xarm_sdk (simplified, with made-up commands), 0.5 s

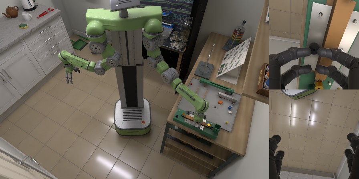R 22 -514 143, 0 0 -100, 95 -31 0, 126, tips 18 -74 147, 18 74 147, -18 74 147, -18 -74 147. L 502 528 74, 5 11 -99, -93 38 0, 10, tips 18 13 131, 18 -13 131, -18 -12 130, -18 12 130. Base. Camera 1136 77 1341, -62 -2 -79, 2 100 -4
right.set_servo_cartesian([21.8, -513.7, 143.4, 179.9, -0.1, 72.1])
right.set_gripper_position(850)
right.move_thumb(18.4, -73.9, 146.7)
right.move_index(18.4, 73.7, 146.7)
right.move_middle(-18.4, 73.7, 146.7)
right.move_ring(-18.4, -73.7, 146.7)
left.set_servo_cartesian([502.0, 528.3, 74.1, -179.7, 6.8, -112.2])
left.set_gripper_position(65)
left.move_thumb(18.3, 12.8, 130.7)
left.move_index(18.4, -12.9, 130.8)
left.move_middle(-18.4, -12.1, 130.3)
left.move_ring(-18.4, 12.1, 130.2)
base.move(0.0, 0.0, 0.0)

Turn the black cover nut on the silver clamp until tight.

right.set_servo_cartesian([21.8, -513.5, 143.3, 179.9, -0.1, 72.1])
right.move_ring(-18.4, -73.6, 146.7)
left.set_servo_cartesian([482.2, 524.2, 74.7, -179.8, 6.8, -43.5])
left.set_gripper_position(64)
left.move_thumb(18.3, 12.9, 130.8)
left.move_index(18.4, -13.4, 130.7)
left.move_middle(-18.4, -12.3, 130.4)
left.move_ring(-18.4, 12.3, 130.3)
base.move(0.1, -0.1, 0.0)
